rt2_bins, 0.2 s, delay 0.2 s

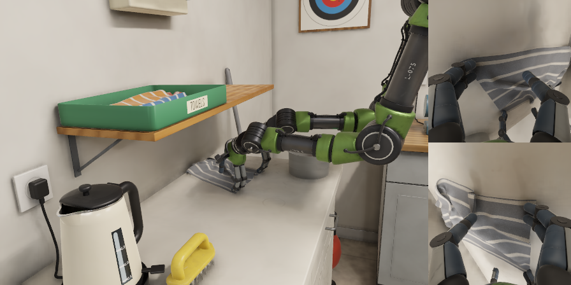R 642 -96 36, 39 -6 -92, -91 14 -39, 80, tips 0 -49 145, 12 49 146, -12 49 146. L 650 96 36, 34 -20 -92, 79 -46 40, 80, tips 0 49 146, 12 -48 147, -12 -48 147. Base. Camera 162 1137 482, 44 -86 -26, -89 -45 -5

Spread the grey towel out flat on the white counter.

0 123 142 128 128 128 131 89 128 128 128 128 128 128 128 128 129 126 142 128 128 128 132 87 128 128 128 128 128 127 128 128 127 128 128 128
